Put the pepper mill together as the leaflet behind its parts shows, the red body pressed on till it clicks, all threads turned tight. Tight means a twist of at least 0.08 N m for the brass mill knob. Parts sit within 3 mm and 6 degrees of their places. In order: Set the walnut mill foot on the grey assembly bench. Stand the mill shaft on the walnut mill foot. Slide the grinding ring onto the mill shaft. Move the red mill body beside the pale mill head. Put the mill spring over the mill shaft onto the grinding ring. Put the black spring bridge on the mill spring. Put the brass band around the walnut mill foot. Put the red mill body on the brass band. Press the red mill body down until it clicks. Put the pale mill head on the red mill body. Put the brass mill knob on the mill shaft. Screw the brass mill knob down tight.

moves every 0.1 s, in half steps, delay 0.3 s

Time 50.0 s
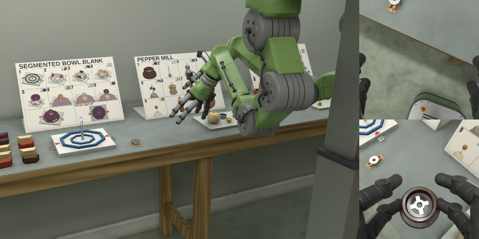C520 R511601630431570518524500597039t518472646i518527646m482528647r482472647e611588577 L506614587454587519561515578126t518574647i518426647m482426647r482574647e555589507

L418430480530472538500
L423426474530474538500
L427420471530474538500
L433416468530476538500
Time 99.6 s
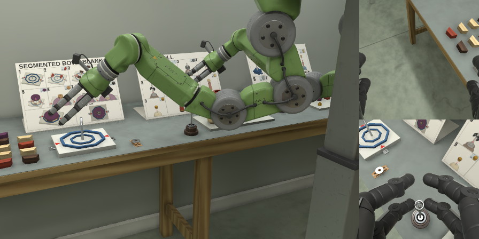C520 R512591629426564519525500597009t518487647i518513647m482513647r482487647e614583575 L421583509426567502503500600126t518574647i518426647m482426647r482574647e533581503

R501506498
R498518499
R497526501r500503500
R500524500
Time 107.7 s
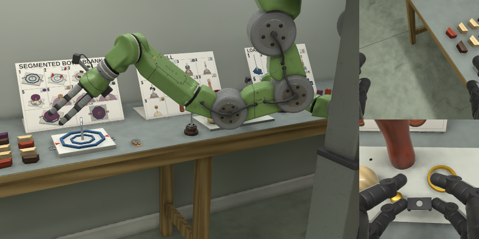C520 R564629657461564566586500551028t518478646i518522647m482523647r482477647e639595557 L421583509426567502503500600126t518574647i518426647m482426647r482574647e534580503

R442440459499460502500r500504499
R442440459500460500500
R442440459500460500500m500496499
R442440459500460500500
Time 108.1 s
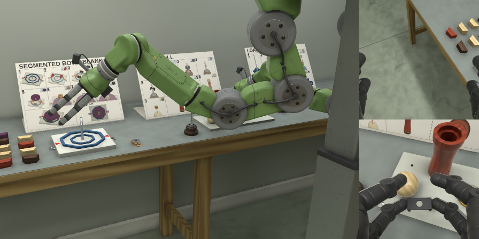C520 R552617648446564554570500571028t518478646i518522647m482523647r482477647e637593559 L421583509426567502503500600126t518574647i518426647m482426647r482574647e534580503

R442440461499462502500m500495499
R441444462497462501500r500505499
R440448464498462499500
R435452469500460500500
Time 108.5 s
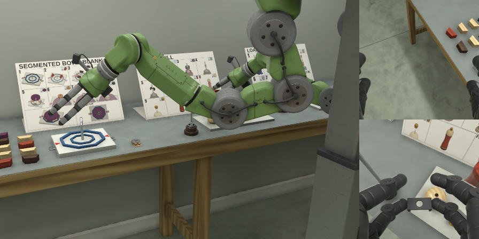C520 R537604638432564535545499589028t518478646i518522647m482523647r482477647e630588565 L421583509426567502503500600126t518574647i518426647m482426647r482574647e534580503

R432460474499460502500
R435468482499466502500m500495499
R442482490500472500500
R460492495500480500500
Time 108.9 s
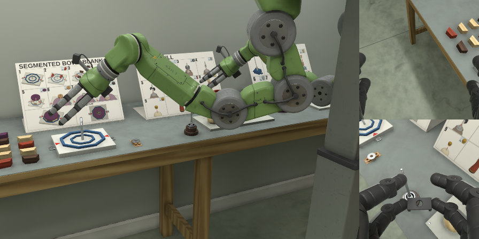C520 R524594631425564515519499598028t518478646i518522647m482523647r482477647e621583574 L421583509426567502503500600126t518574647i518426647m482426647r482574647e534580503

Rm500494498r500506498
hold
hold
Rr500506499
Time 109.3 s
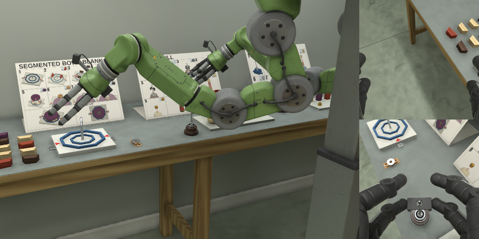C520 R512590629424564501501499600028t518478646i518522647m482523647r482477647e613579580 L420584509426567502503500600126t518574647i518426647m482426647r482574647e534580503

hold
hold
R502502501
hold
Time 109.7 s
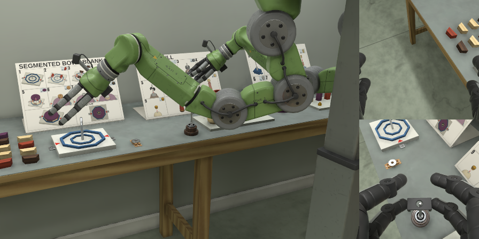C520 R513590628423564501501499600028t518478646i518522647m482523647r482477647e614579580 L421583509426567502503500600126t518574647i518426647m482426647r482574647e534580503

Rr500507498
hold
Rm500494498
R503500499
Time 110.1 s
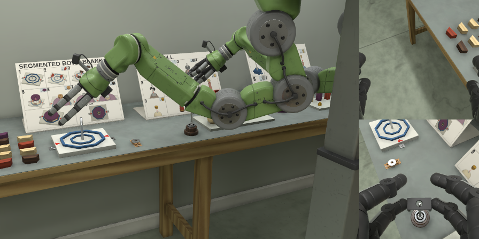C520 R513591629423564501501500600028t518478646i518522647m482523647r482477647e614579580 L421583509426567502503500600126t518574647i518426647m482426647r482574647e534580503

R496510500r500507498
R491522500m500493499
R493524501
R500524500
R503522499r500507498
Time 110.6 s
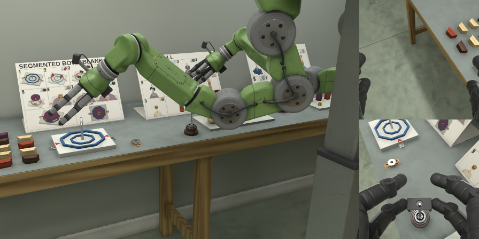C520 R511593629423564501501500600028t518478646i518522647m482523646r482478647e613580580 L421583509426567502503500600126t518574647i518426647m482426647r482574647e534580503

R504522500
R503524499
R503530499m500492498
R503546499r500508498
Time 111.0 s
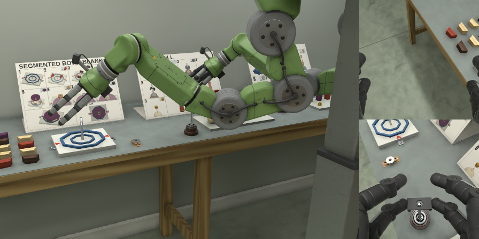C520 R511598629423564501501500600028t518478646i518522647m482523647r482478647e614582579 L421583509426567502503500600126t518574647i518426647m482426647r482574647e534580503

R503564499
R504578500m500492497
R504582500
R503584499500498500500
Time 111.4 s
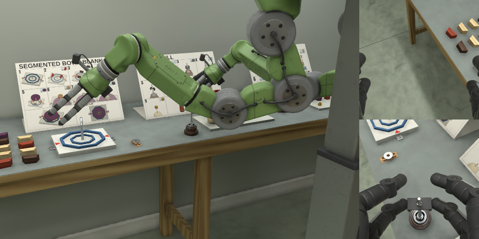C520 R511606629423564501501500600028t518478646i518522647m482523647r482478647e615584578 L421583509426567502503500600126t518574647i518426647m482426647r482574647e534580503

R503580499
R503562499
R503544499r500508497
R503526499m500492498
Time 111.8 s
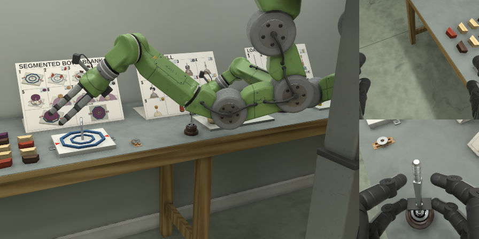C520 R511623629424565500500500600028t518478646i518522647m482522646r482478647e616589577 L421583509426567502503500600126t518574647i518426647m482426647r482574647e534580503

R503518499
R503508499
hold
hold
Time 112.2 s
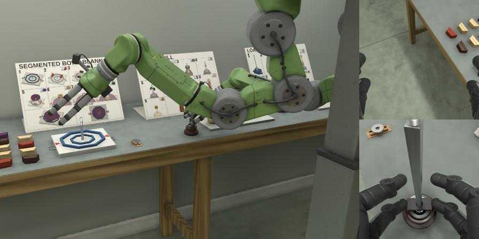C520 R511632629424564500500500600028t518478646i518522647m482522646r482478646e616592577 L421583509426567502503500600126t518574647i518426647m482426647r482574647e534580503

Rr500508498
Rm500491498
hold
R503498499
R503496499r500509498
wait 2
Rr500509498
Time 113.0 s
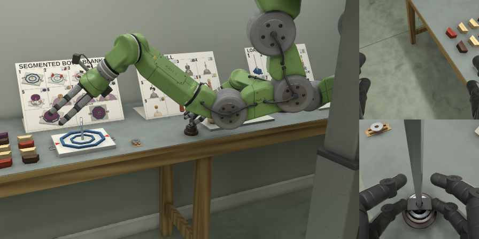C520 R511633629424564500500500600028t518478646i518522647m482522647r482478646e616592577 L421583509426567502503500600126t518574647i518426647m482426647r482574647e534580503

hold
Rt500494500i500506500m500497498r500502499
Rt500492500i500508500m500501498r500499499
Rm500502498r500498499
Rm500503499r500497499
Rm500504500r500497499
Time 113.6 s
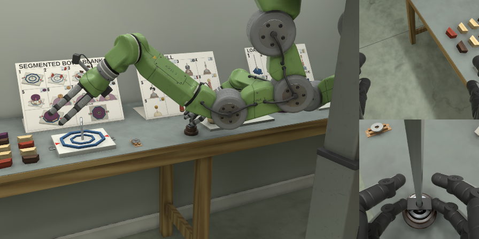C520 R511633629424564500500500600034t518475646i518525647m482523646r482477647e616592577 L421583509426567502503500600126t518574647i518426647m482426647r482574647e534580503

Rm500505501r500495500
Rr500496501
R516494499m500503501
R537488499
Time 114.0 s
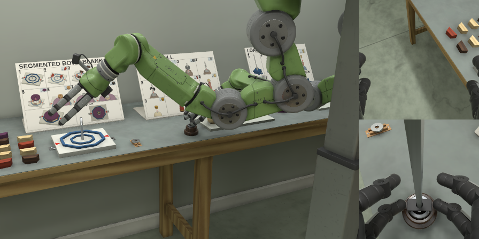C520 R511633629424564500500500600044t518470646i518530647m482526645r482474645e616592577 L421583509426567502503500600126t518574647i518426647m482426647r482574647e534580503

R556478500499500502500t500494500i500506500m500507501r500494500
R570472500498502504500t500489500i500511500m500512500r500488500
R573470502499504506500t500488500i500512500m500512500r500487500
R571470503500506509500
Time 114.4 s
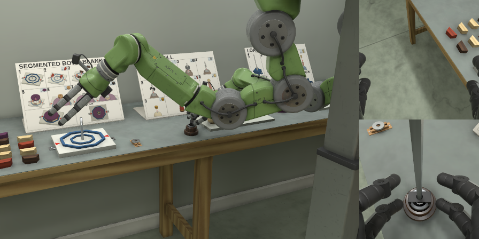C520 R517630629423564501500500600047t518469646i518531647m482531646r482469646e621592574 L420583509426567502503500600126t518574647i518426647m482426647r482574647e534580503

R570476518501506512500m500504500
R574488540501508516500i500502500
R577500560500510518500
R576510571502510519500
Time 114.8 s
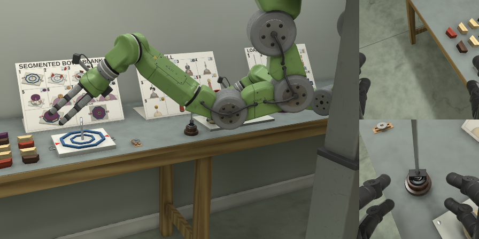C520 R530625629420560503504500600069t518457646i518542647m482542646r482457646e628593569 L421583509426567502503500600126t518574647i518426647m482426647r482574647e534580503

R572512578502510519500
R571516580502512517500
R570518581502512517500
R569520581504512518500
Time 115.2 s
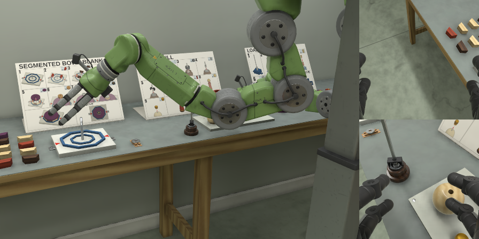C520 R545625642414550509510500599070t518457646i518543647m482543646r482457646e633595567 L421583509426567502503500600126t518574647i518426647m482426647r482574647e534580503

R569518581504510518500
R568518578502510517500
R563516571503510515500
R551514558503510511500
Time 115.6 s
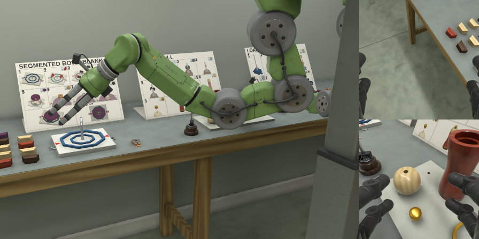C520 R560629661409537517518500598070t518457646i518543647m482543646r482457646e635597576 L421583509426567502503500600126t518574647i518426647m482426647r482574647e534580503

R534508538503508508500
R518502518
hold
hold
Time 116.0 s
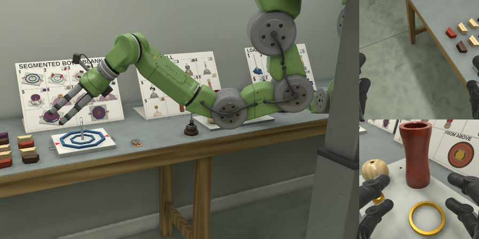C520 R570631673407528522523500597070t518457646i518543647m482543646r482457646e636597583 L421583509426567502503500600126t518574647i518426647m482426647r482574647e534580503

hold
hold
hold
R499500497
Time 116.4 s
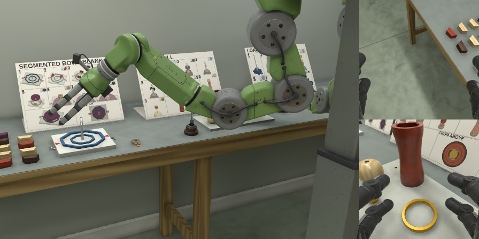C520 R572632675407528524525500597070t518457646i518543647m482543646r482457646e637597585 L421583509426567502503500600126t518574647i518426647m482426647r482574647e534580503

hold
hold
hold
R495512502
R492526503
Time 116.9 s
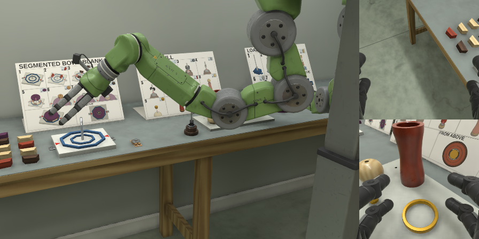C520 R571632674407528524525500597070t518457646i518543647m482543646r482457646e637597585 L421583509426567502503500600126t518574647i518426647m482426647r482574647e534580503

R490532502
R496528500
R498524499
R501522498
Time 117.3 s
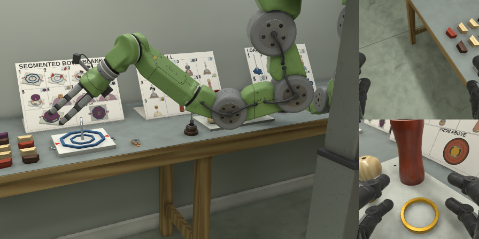C520 R570636675407527523524500597070t518457646i518543647m482543646r482457646e636598586 L421583509426567502503500600126t518574647i518426647m482426647r482574647e534580503

hold
R501504498
hold
Rt500505500i500495500m500495500r500505500
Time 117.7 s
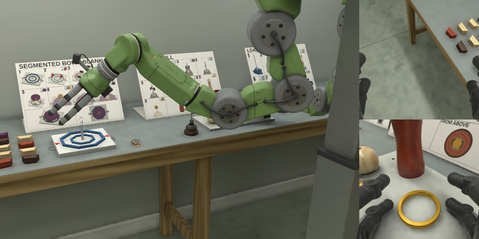C520 R569640675407527523524500597070t518457646i518543647m482543646r482457646e636598588 L421583509426567502503500600126t518574647i518426647m482426647r482574647e534580503

hold
Rt500505500i500495500m500495500r500505500
Rt500505500i500495500m500495500r500505500
Ri500495500m500495500r500505500
Rt500503500m500495500
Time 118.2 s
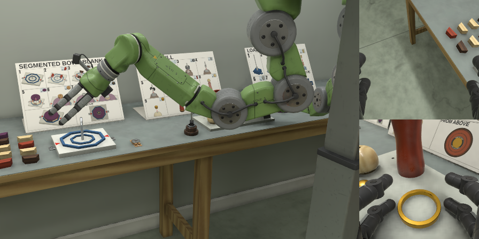C520 R569641675407528524525500597061t518462646i518539647m482540646r482460646e636598588 L421583509426567502503500600126t518574647i518426647m482426647r482574647e534580503

Rt500503500i500496500m500495500r500505500
Rt500506499i500492499m500491499r500509499
hold
Rt500498500i500502500m500497500r500502500
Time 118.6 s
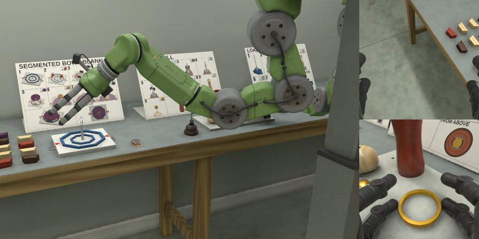C520 R569640675407528524525500597052t518466647i518534647m482537647r482464647e636598588 L421583509426567502503500600126t518574647i518426647m482426647r482574647e534580503

Rt500496501m500497500
Rm500496500
hold
R499490497m500495500r500503500
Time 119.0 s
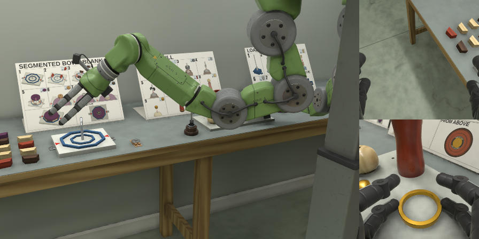C520 R569640675407528524525500597046t518468646i518530646m482536647r482465647e636598588 L421583509426567502503500600126t518574647i518426647m482426647r482574647e534580503

R495472493i500501500
R485454481
R469442464m500495499r500505499
R456440450
R447434441m500494499
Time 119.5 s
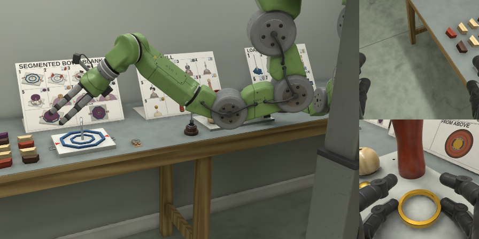C520 R569639674407528524525501597051t518466647i518533646m482536647r482464647e636598586 L421583509426567502503500600126t518574647i518426647m482426647r482574647e534580503

R445432438r500506499
R443432437
R443432437m500494499
R444432435r500507499
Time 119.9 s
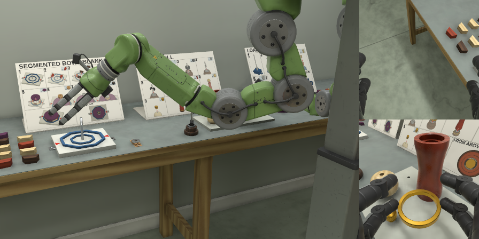C520 R559625664407528524525500597052t518466647i518534646m482535647r482464647e635598573 L421583509426567502503500600126t518574647i518426647m482426647r482574647e534580503

R444432435m500493499
R445434436
R445432438r500508499
R443432437
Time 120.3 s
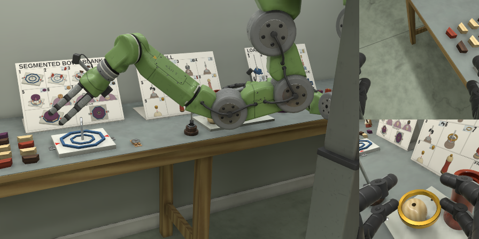C520 R548613652407528524525500597052t518466647i518534646m482535647r482464647e635597566 L421583509426567502503500600126t518574647i518426647m482426647r482574647e534580503

R440434437
R436440440m500492499r500509499e491492500 Le500498500
R430452448
R427470462
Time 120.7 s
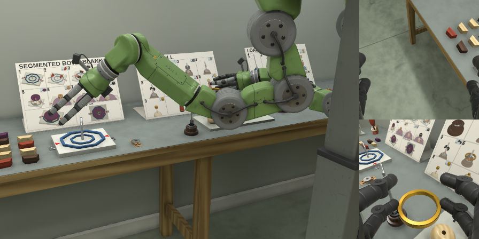C520 R534598638407528524525500597052t518466647i518534646m482535647r482464647e636593560 L421583509426567502503500600126t518574647i518426647m482426647r482574647e534580503

R432490478r500509499
R446508495m500491499r500510499
R467514503
R487508504
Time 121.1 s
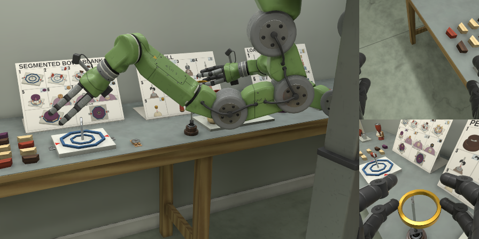C520 R519589628407528524525500597052t518466647i518534646m482535647r482465647e631591563 L421583509426567502503500600126t518574647i518426647m482426647r482574647e534580503

hold
Rm500490498r500510498
hold
hold
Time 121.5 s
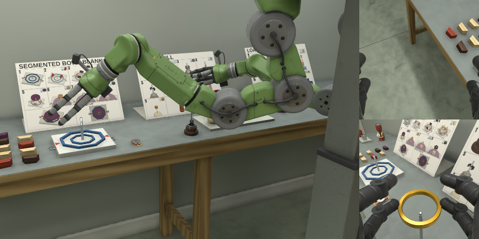C520 R513591629407528524525500597052t518466647i518534646m482535647r482465647e629591565 L420583509426567502503500600126t518574647i518426647m482426647r482574647e534580503

Rm500490498r500511498
R504500500m500489498
hold
R504498500
hold
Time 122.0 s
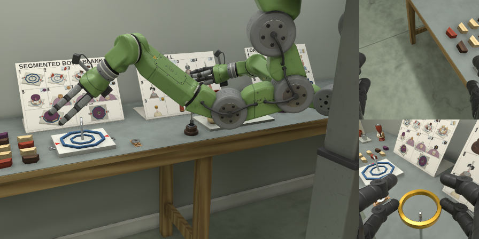C520 R513591629407528524525500597052t518466647i518534646m482535646r482465647e629592565 L420583509426567502503500600126t518574647i518426647m482426647r482574647e534580503

Rr500512498
Rm500488498
R503502499
R503522499
R501548498
R503576499m500487498
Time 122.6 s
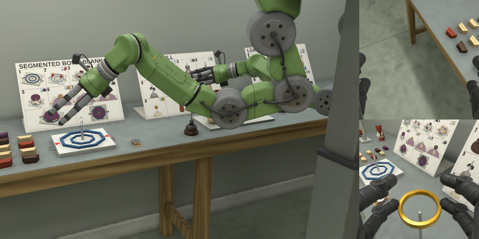C520 R513591629407528524525500597052t518466647i518534646m482535646r482465647e629592565 L421583509426567502503500600126t518574647i518426647m482426647r482574647e534580503

R503592499r500513498
R504602500
R503598499
R503598499
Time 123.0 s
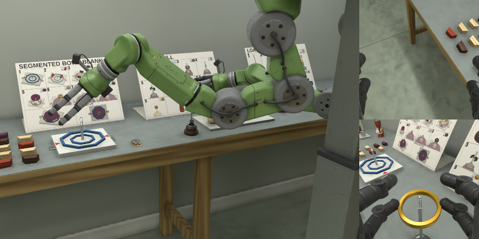C520 R513606629407528523524500597052t518466647i518534646m482535646r482465647e630595564 L421583509426567502503500600126t518574647i518426647m482426647r482574647e534580503

R503590499
R504576500m500486498r500513497
R504556500
R503536499r500514497
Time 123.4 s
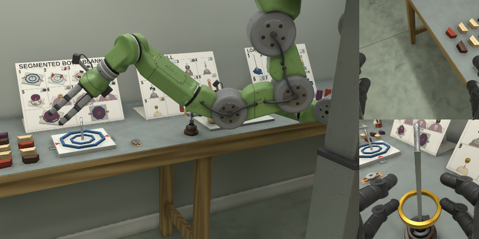C520 R513624629407528523525500597052t518466647i518534646m482535646r482465647e630600564 L421583509426567502503500600126t518574647i518426647m482426647r482574647e534580503

R503522499
R503516499
R503516499m500485498
R503518499
